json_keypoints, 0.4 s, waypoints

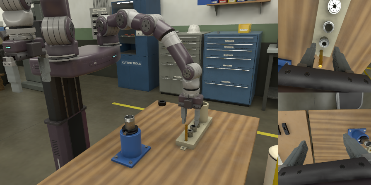R 166 -443 374, 0 1 -100, 0 100 1, 94. L 545 -4 96, 1 0 -100, 100 -10 1, 45. Base. Camera 693 -882 538, -38 87 -32, 92 39 -5
{"right": {"points": [166.5, -444.0, 494.5, 166.2, -500.3, 374.1, 166.1, -386.3, 374.8]}, "left": {"points": [544.4, -3.7, 216.1, 577.7, -7.3, 96.4, 513.1, -0.9, 95.9]}, "base": [0.0, 0.0, 0.000]}

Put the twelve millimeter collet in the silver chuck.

{"right": {"points": [166.4, -444.4, 494.3, 166.1, -500.7, 374.0, 166.0, -386.7, 374.7]}, "left": {"points": [543.8, -4.5, 172.0, 577.1, -8.1, 52.3, 512.5, -1.7, 51.7]}}
